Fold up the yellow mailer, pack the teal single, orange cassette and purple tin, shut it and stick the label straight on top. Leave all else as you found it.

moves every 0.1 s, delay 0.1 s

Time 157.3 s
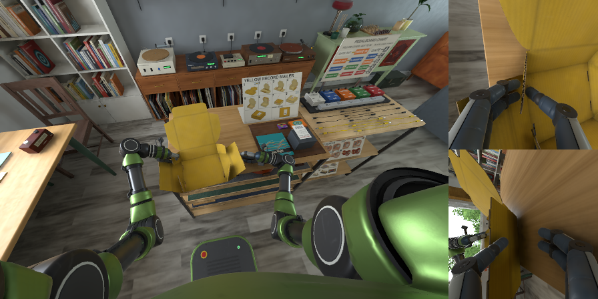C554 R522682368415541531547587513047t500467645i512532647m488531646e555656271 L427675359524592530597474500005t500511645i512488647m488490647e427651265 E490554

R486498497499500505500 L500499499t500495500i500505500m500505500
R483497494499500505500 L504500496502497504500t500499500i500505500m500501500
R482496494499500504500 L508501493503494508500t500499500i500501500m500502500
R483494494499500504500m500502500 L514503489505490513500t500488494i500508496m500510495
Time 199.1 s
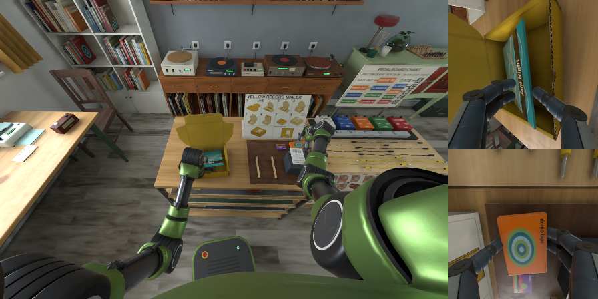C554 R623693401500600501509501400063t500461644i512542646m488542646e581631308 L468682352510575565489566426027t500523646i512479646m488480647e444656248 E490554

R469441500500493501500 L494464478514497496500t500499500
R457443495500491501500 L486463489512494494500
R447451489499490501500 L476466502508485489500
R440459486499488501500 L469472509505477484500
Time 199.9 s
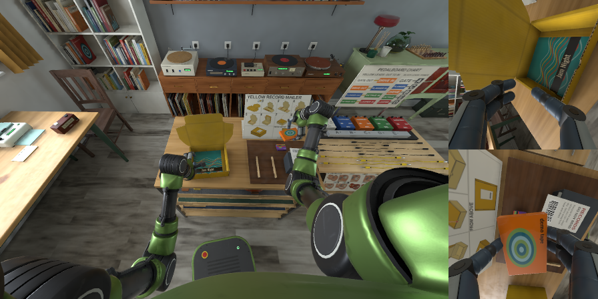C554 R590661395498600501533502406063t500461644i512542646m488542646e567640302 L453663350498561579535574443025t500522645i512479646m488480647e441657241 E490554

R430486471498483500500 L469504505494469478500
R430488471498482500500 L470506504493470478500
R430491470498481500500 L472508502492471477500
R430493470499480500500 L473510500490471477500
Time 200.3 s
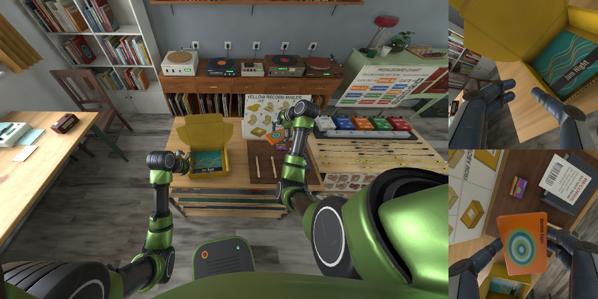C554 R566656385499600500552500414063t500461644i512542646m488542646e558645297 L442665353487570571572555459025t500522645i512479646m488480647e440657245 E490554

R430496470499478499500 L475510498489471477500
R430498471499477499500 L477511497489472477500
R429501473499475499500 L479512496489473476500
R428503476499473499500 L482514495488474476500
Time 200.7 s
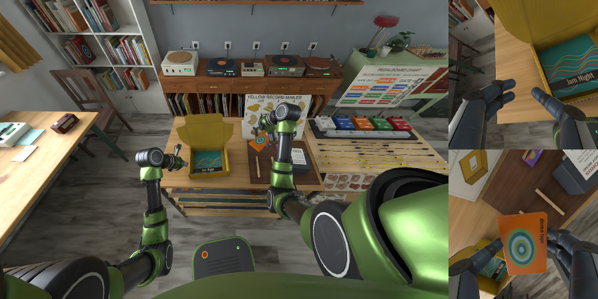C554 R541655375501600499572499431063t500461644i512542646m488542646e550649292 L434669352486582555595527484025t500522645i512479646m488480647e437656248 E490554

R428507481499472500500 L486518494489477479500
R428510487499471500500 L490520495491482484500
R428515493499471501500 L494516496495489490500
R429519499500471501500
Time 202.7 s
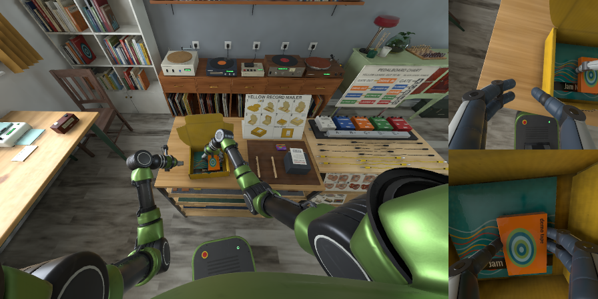C554 R479702373500600500599500511063t500461644i512542646m488542646e531645295 L429677350496591541599500511025t500522645i512479646m488480647e436656247 E490554

hold
hold
hold
R502499499 L502499499
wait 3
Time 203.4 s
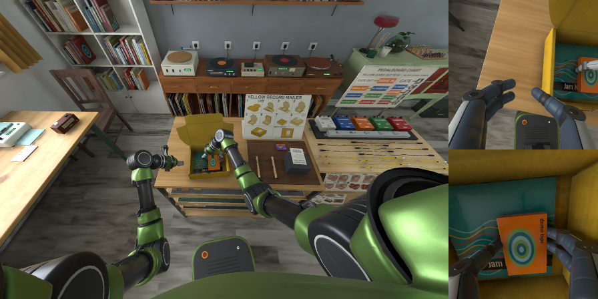C554 R480702373500600500599500511063t500461644i512542646m488542646e531645295 L429677350496591541599500511025t500522645i512479646m488480647e436656247 E490554

Rt500525495i500478497m500478497
Rt500509499i500492499m500492499
Rt500499500i500501500m500501500
Rt500498500i500502500m500502500
Rt500497500i500503500m500503500
Rt500497500i500504500m500504500
Rt500490500i500508500m500508500
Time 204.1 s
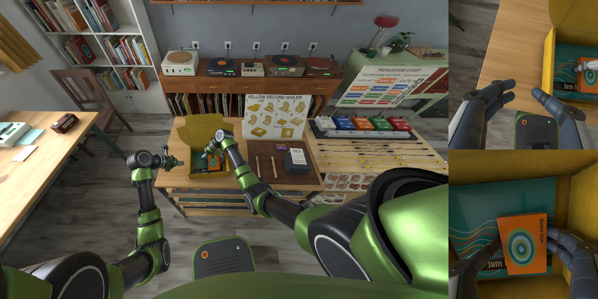C554 R480702373500600500599500511071t500457645i512545646m488545647e531645295 L429677350496591541599500511025t500522645i512479646m488480647e436656247 E490554

Rt500491501i500505500m500505500
Rt500494501
hold
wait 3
R501495499
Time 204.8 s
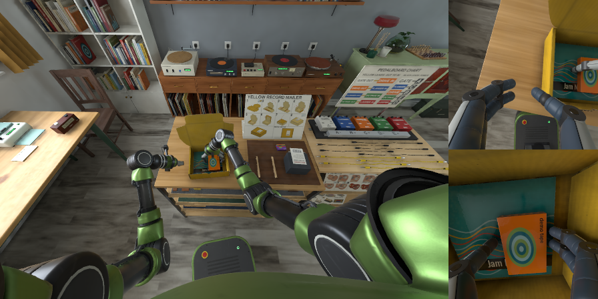C554 R480702373500600500599500511084t500449646i512550646m488550647e531645295 L429677350496591541599500511025t500522645i512479646m488480647e436656248 E490554

R501488499
R501476499
R500466499
R500457499
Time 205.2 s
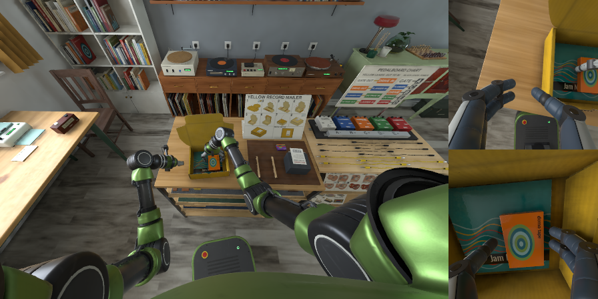C554 R480695373500600500599500511084t500449646i512550646m488550647e531645295 L429677350496591541599500511025t500522645i512479646m488480647e436656247 E490554

R500456499
R500468499
hold
hold
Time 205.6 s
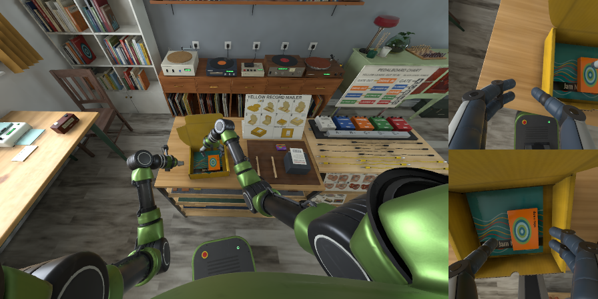C554 R480683373500600501599500511084t500449646i512550646m488550647e530644296 L429677350496591541599500511025t500522645i512479646m488480647e436656248 E490554

R501499499
hold
R503497500501499500500i500499500m500499500
R514485504508494497500t500504500i500496500m500497500
R528473508516487494500t500501500i500499500m500499500
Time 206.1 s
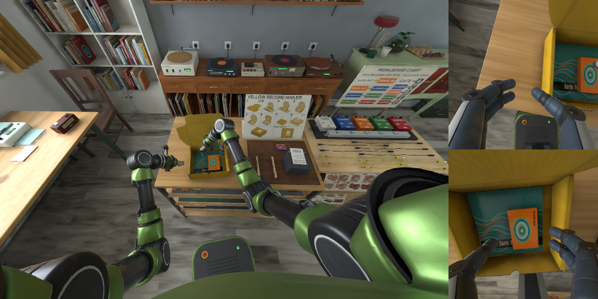C554 R480683373501600501599499512083t500449646i512550646m488550647e531644296 L429677350496591541599500511025t500522645i512479646m488480647e436656247 E490554

R543470513523481491500
R551476516527477488500 L501499499
R554481518528474485500
R553483519527473483500
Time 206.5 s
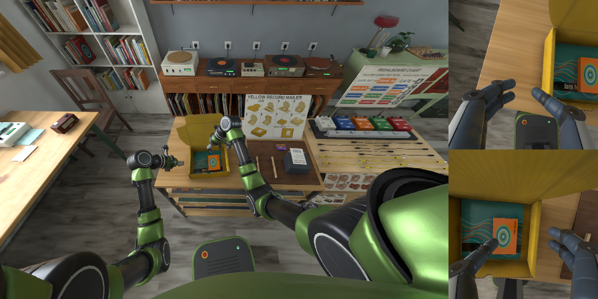C554 R495674379508595530593482532081t500450646i512548646m488548647e536648290 L429677350496591541599500511025t500522645i512479646m488480647e436656248 E490554

R551483519525472481500
R548483519524471480500
R545483518521470478500
R543484517519470477500
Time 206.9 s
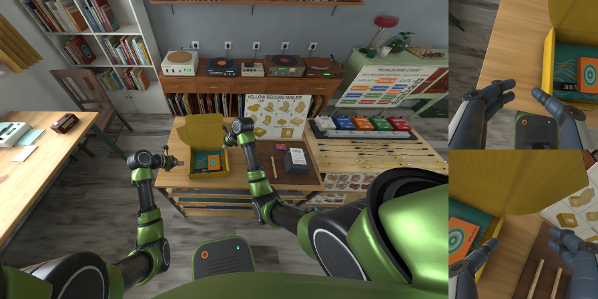C554 R513667387511578562570450551081t500450646i512548646m488549647e541651285 L429677350496591541599500511025t500522645i512479646m488480647e436656248 E490554

R541486516516470476500
R538488515513469475500
R536491514510469474500
R535495513507469474500
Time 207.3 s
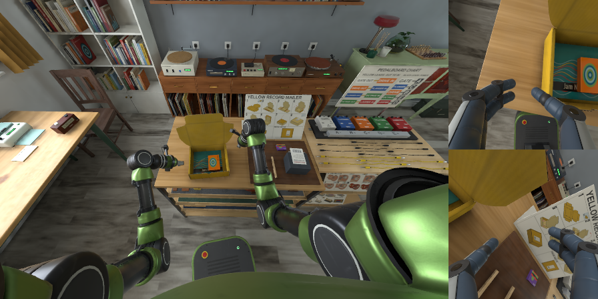C554 R527662394504562578530424558081t500450646i512548646m488549647e544652284 L429677350496591541599500511025t500522645i512479646m488480647e436656248 E490554

R534499512504469474500
R534502512501468473500
R535506511497468473500
R537510510494468473500
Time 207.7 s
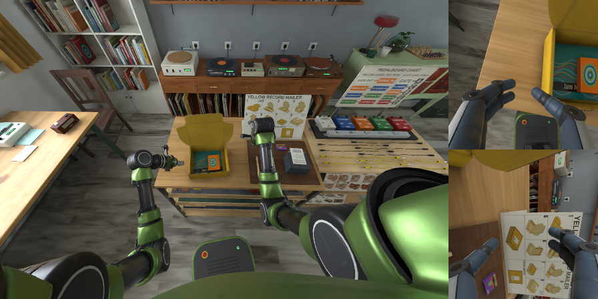C554 R540662399492559580481420557081t500450646i512548646m488549647e547651286 L429677350496591541599500511025t500522645i512479646m488480647e436656248 E490554

R538514509491469474500
R540516508488469475500
R543517506485470475500
R546517504483470476500
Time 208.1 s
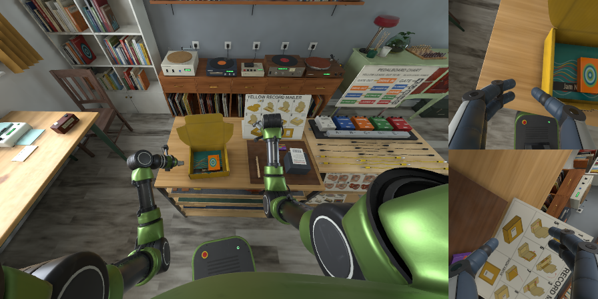C554 R553668402483572568437439548081t500450646i512548646m488549647e551648293 L429677350496591541599500511025t500522645i512479646m488480647e436656248 E490554

R548518502481470477500
R550518501478471479500
R552518499476472480500
R554518498475473481500
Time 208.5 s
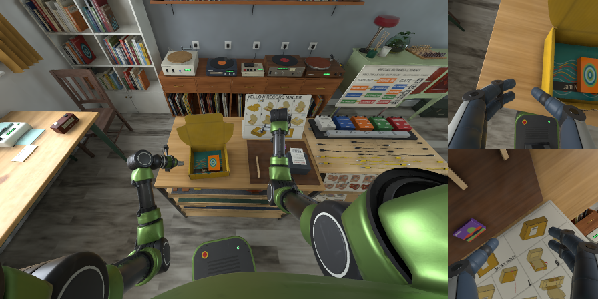C554 R571675403485590541409470530081t500450646i512549646m488549647e555642304 L429677350496591541599500511025t500522645i512479646m488480647e436656248 E490554

R553520496475474482500
R549522496476476485500
R536526495481481489500
R523528495487488493500
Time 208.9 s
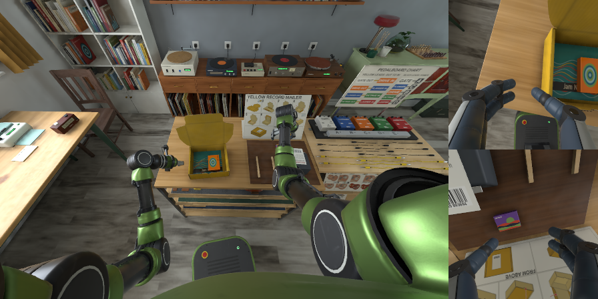C554 R590683401496600508400495505081t500450646i512549646m488549647e560634313 L429677350496591541599500511025t500522645i512479646m488480647e436656247 E490554

R510521496494494496500
hold
hold
hold
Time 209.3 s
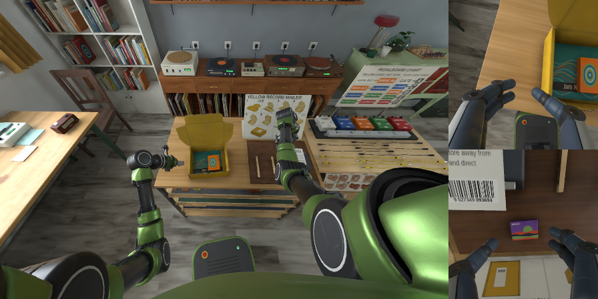C554 R594690400500600500400500497081t500450646i512549646m488549647e561632314 L429677350496591541599500511025t500522645i512479646m488480647e436656247 E490554

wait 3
R499499499
hold
hold
R498507499
R498515500
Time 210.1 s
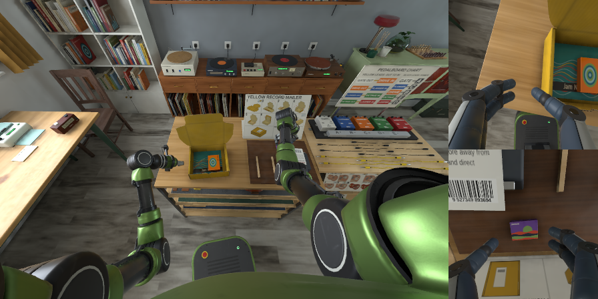C554 R594690400500600500400500497081t500450646i512549646m488549647e561632314 L429677350496591541599500511025t500522645i512479646m488480647e436656247 E490554

R498522500
R499524500
R499522498
R499517498
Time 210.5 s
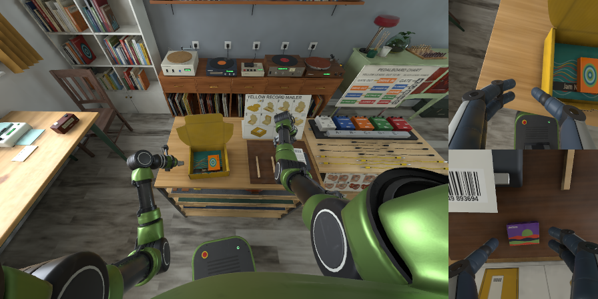C554 R593698401500600500400500497081t500450646i512549646m488549647e561631315 L429677350496591541599500511025t500522645i512479646m488480647e436656247 E490554

R499511499
R499506499
R500502499
hold
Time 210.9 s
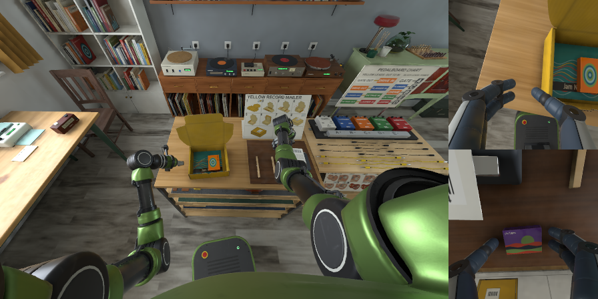C554 R593702401500600500400500497081t500450646i512549646m488549647e561631316 L429677350496591541599500511025t500522645i512479646m488480647e436656247 E490554

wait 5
L499500499
hold
hold
hold
Rt500505500i500495500m500495500
hold
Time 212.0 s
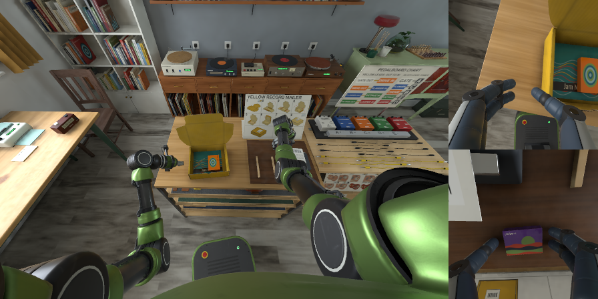C554 R593702401500600500400500497080t500451646i512548646m488548647e561631316 L429677350496591541599500511025t500522645i512479646m488480647e436656247 E490554

Rt500505500i500495500m500495500
Rt500505500i500495500m500495500
Rt500505500i500495500m500495500
Rt500505500i500495500m500495500
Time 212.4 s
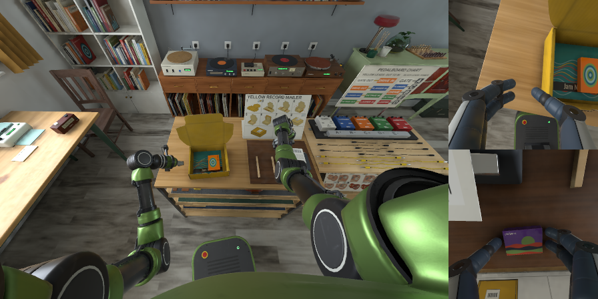C554 R593702401500600500400500497067t500457646i512542646m488542647e561631316 L429677350496591541599500511025t500522645i512479646m488480647e436656247 E490554

Rt500505500i500495500m500495500
Rt500505500i500495500m500495500
Rt500505500i500495500m500495500
Rt500505500i500495500m500495500
Rt500506499
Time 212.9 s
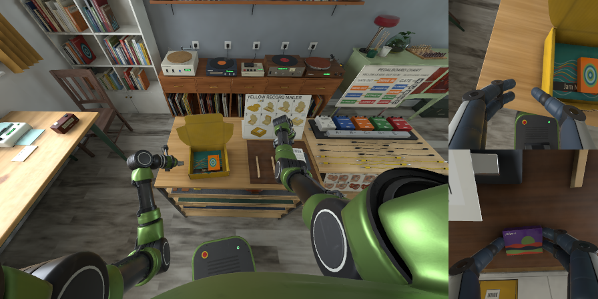C554 R593702401500600500400500497057t500463646i512537647m488536647e561631316 L429677350496591541599500511025t500522645i512479646m488480647e436656247 E490554

Rt500518496i500487498m500486498
Rt500530491i500477495m500477495
Rt500532488i500474493m500474493
Rt500532489i500472493m500472493
hold
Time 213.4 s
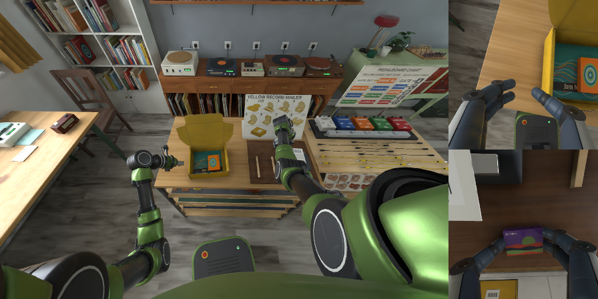C554 R593702401500600500400500497053t500466644i512536647m488536647e561631316 L429677350496591541599500511025t500522645i512479646m488480647e436656247 E490554

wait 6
R499497499
R499494499
R500483501
R500468504500499499500
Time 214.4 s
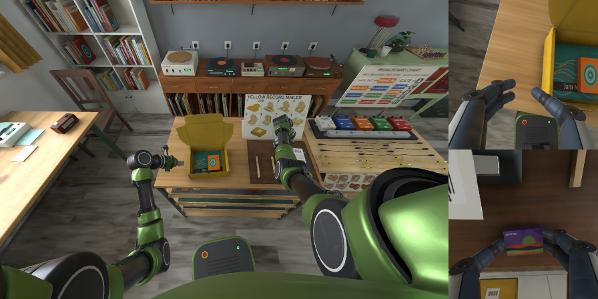C554 R593700401500600500400500497053t500466644i512536647m488536647e561631316 L429677350496591541599500511025t500522645i512479646m488480647e436656247 E490554

R498451506
R492441505500497499500
R482437502499495499500
R470438497499491500500
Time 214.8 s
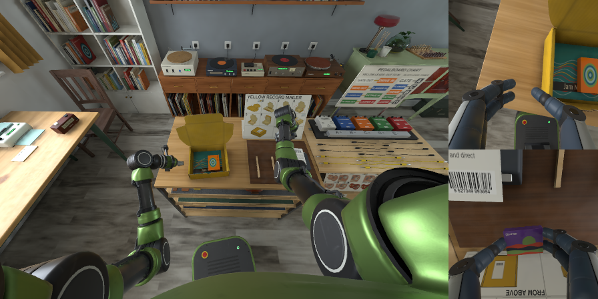C554 R590679403502600500400502493053t500466644i512536647m488536647e559631316 L429677350496591541599500511025t500522645i512479646m488480647e436656247 E490554

R458442492499488501500
R447450487499485501500
R440459482499483502500
R435468479499481502500
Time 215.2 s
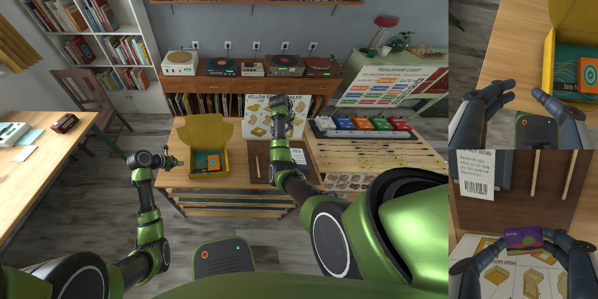C554 R574663400501600500403501477053t500466644i512536647m488536647e552634313 L429677350496591541599500511025t500522645i512479646m488480647e436656247 E490554

R432475477498479502500
R430481476498477501500
R428486475498476501500
R428491475499475501500
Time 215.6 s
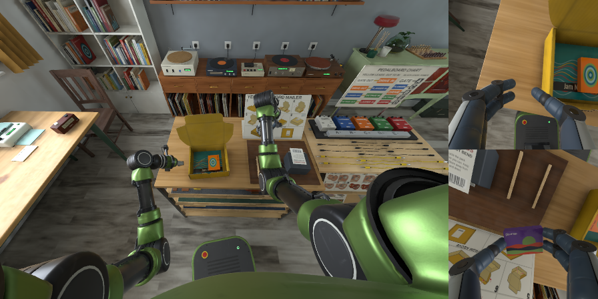C554 R549655391500600499413499451053t500466644i512536647m488536647e543639307 L429677350496591541599500511025t500522645i512479646m488480647e436656247 E490554

R428494475499474501500
R428497476499473501500
R427500478499472501500
R427503479500472500500
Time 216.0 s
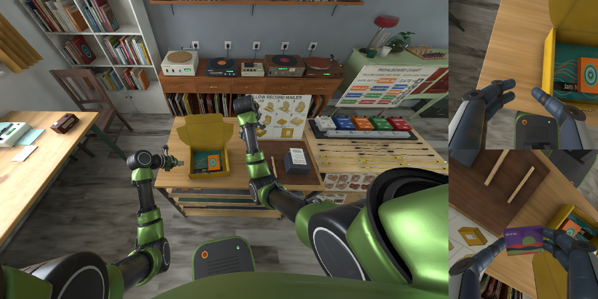C554 R524654383500600498433498426053t500466644i512536647m488536647e534642301 L429677350496591541599500511025t500522645i512479646m488480647e436656248 E490554

R427506482500472500500 L500499499
R428510483501472500500
R428514486501472500500
R428518487501473500500
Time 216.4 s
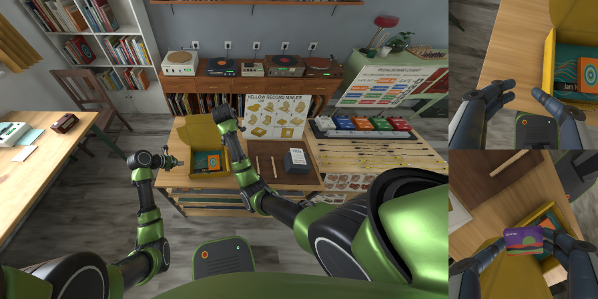C554 R497658377502600498463499407053t500466644i512536647m488536647e526643295 L429677350496591541599500511025t500522645i512479646m488480647e436656248 E490554

R430523489501475500500
R432529491501477501500
R437537492501479501500
R444545492501481502500
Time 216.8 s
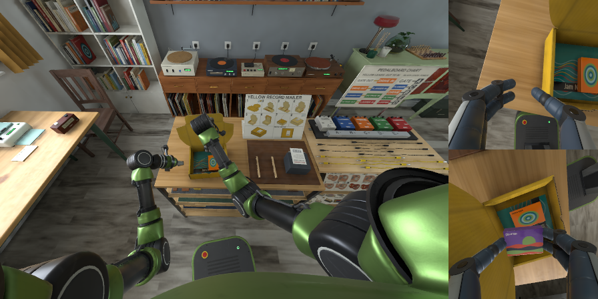C554 R473668374503600500492500400053t500466644i512536647m488536647e518643292 L429677350496591541599500511025t500522645i512479646m488480647e436656248 E490554

R455552492501485502500
R468556493501489502500
R481556493500493502500
R492552493500495502500
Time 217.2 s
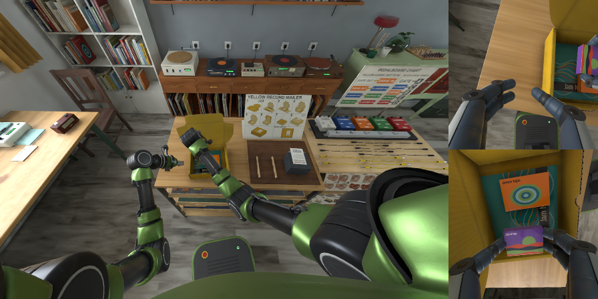C554 R459687372502600500508500400053t500466644i512536647m488536647e516643289 L429677350496591541599500511025t500522645i512479646m488480647e436656248 E490554

R499543494
R502532496t500530491i500471492m500471492
R502521498
R501514499
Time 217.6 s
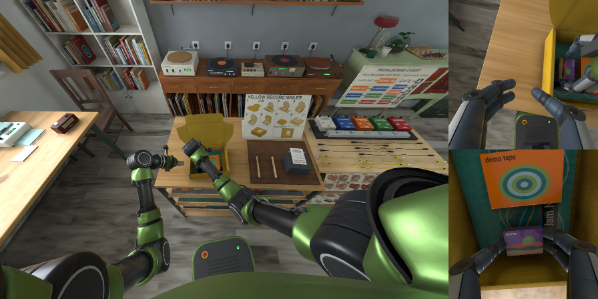C554 R458700370501600500510500401053t500466644i512536646m488536647e517644288 L429677350496591541599500511025t500522645i512479646m488480647e436656248 E490554

R501508500
hold
hold
hold
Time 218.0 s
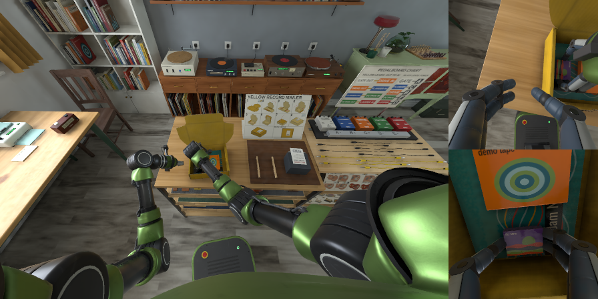C554 R458702370500600500510500401053t500466644i512536646m488536647e517644288 L429677350496591541599500511025t500522645i512479646m488480647e436656248 E490554

hold
hold
R502500499 L502499499
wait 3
Rt500524494i500478495m500478495 Lt500504500i500496500m500496500
Rt500508499i500492499m500492499 Lm500495500
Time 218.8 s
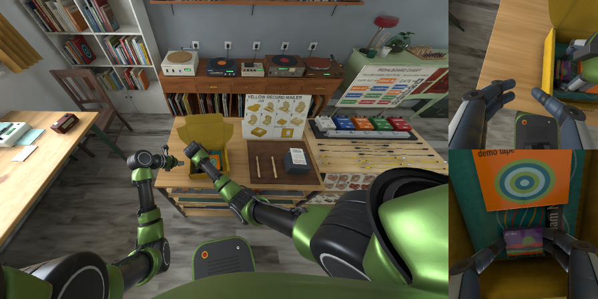C554 R458702370500600500510500400053t500465645i512536646m488536647e517644288 L429677350496591541599500511027t500522646i512479646m488479647e436656248 E490554

R501499499t500499500i500501500m500501500 Li500496500m500496500
Rt500498500i500502500m500502500 Lt500502500
Rt500498500i500504500m500504500
Rt500497500i500504500m500504500
Rt500490500i500508500m500508500
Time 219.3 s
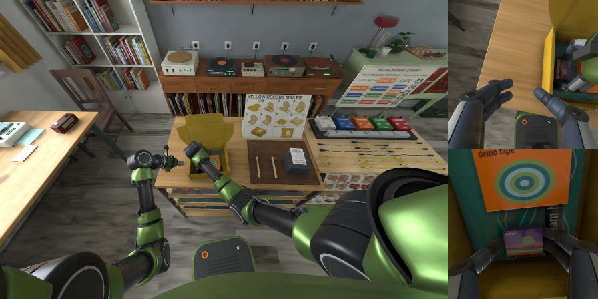C554 R459702370500600500510500400061t500462645i512540647m488540647e517644288 L429677350496591541599500511034t500526646i512475646m488475647e436656248 E490554

Rt500491500i500506500m500506500
hold
hold
Rt500500501
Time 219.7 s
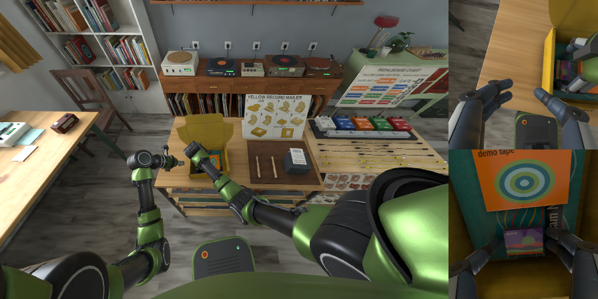C554 R459702370500600500510500400075t500453645i512545647m488545647e517644288 L429677350496591541599500511034t500526646i512475646m488475647e436656248 E490554

hold
R501498499
R501494499
R501488499
R501477499
R501466499
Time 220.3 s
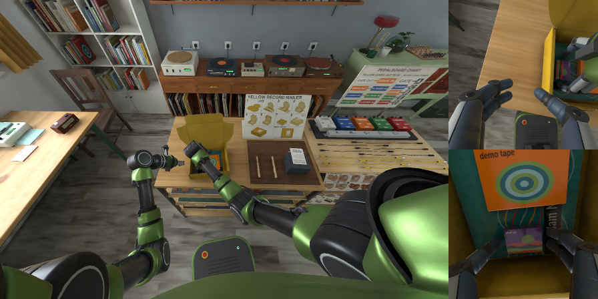C554 R459699370500600500510500400074t500454646i512545647m488545647e517644287 L429677350496591541599500511034t500526646i512475646m488475647e436656248 E490554

R501457499
R501456499
R501468499
hold
